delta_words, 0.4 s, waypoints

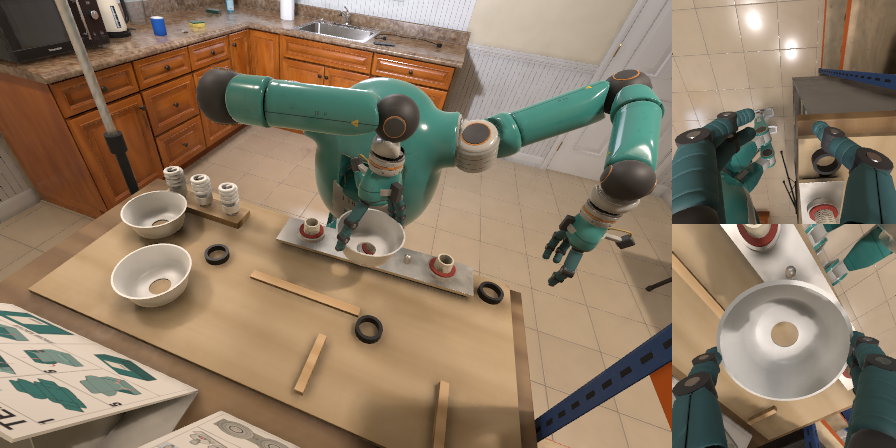R 109 429 482, -1 100 0, 79 1 61, 126, tips 0 -77 144, 12 76 145, -12 76 145. L 536 499 479, -1 100 2, -44 1 -90, 63, tips 0 41 145, 12 -40 147, -12 -40 146. Base. Camera 1462, 6 65 75, 100 -9 0

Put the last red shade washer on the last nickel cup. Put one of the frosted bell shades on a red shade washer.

R right 145 up 1 away 9 tipaway 0 close 5t500525507i500481505m500485505 L right 0 tipaway 0 close 1t500500500i500500501m500499500 B500500500
